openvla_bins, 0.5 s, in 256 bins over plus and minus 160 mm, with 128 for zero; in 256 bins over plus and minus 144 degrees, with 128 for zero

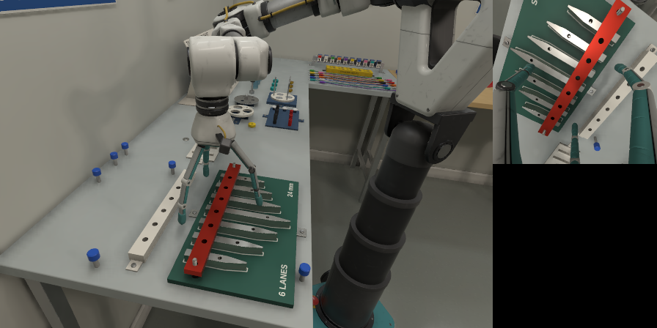R -67 72 634, -2 84 54, -99 -11 13, 175, tips 0 -96 199, 83 48 199, -83 48 199. Base. Camera 473, 7 -84 -54

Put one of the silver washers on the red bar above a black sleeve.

113 87 155 128 123 125 205 128 146 128 113 119 128 143 119 128 128 128 128
